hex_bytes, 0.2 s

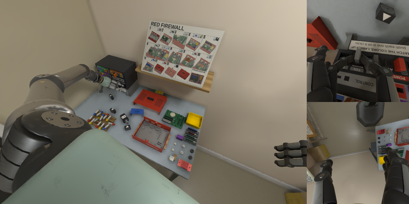R 410 325 44, 0 100 0, -83 0 56, 126, tips 0 -75 145, 23 74 147, 0 74 147, -23 74 147. L -326 647 729, 44 78 44, -82 14 56, 14, tips 0 16 144, 23 -80 144, 0 -16 146, -23 -80 144. Base. Camera 1654, 0 76 64, 100 0 0

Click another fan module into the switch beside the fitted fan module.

800800800800800800000800800800800800800800800800800800800800800800800800800CAF80080380680077E7A08007EF7FD80078C7AD800800800
